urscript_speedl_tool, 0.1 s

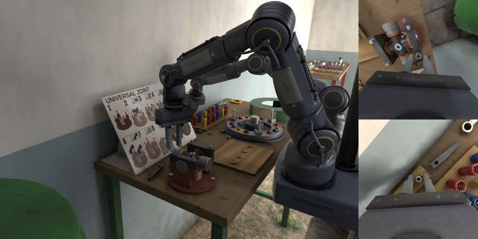R 74 480 1482, -10 88 46, 98 0 22, 27. L -14 374 816, 0 100 0, -85 0 -53, 25. Base. Camera 1375, 0 34 94, 100 -1 0

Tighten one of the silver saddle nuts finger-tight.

speedl(in_tool([0.000, 0.000, 0.000, 0.00, 0.00, 0.00]), a=5) # right
rq_move(192) # right
speedl(in_tool([-0.001, 0.001, 0.038, 0.00, 0.00, -0.04]), a=5) # left
rq_move(196) # left
set_base([0.000, 0.000, 0.00])
